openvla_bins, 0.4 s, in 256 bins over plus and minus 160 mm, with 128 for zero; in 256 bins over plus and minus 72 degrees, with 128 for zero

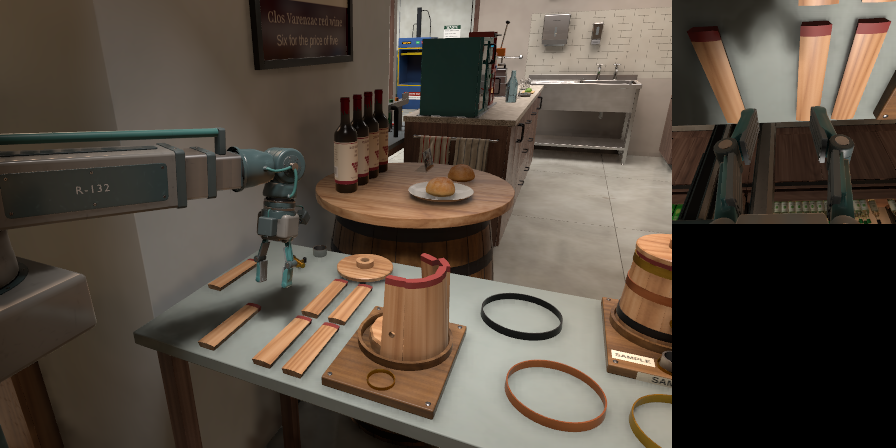R -126 109 940, -9 99 13, 90 14 -42, 48. Base. Camera 557, -2 -93 -36

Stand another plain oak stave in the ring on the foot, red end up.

91 147 180 116 127 133 128 128 128 128
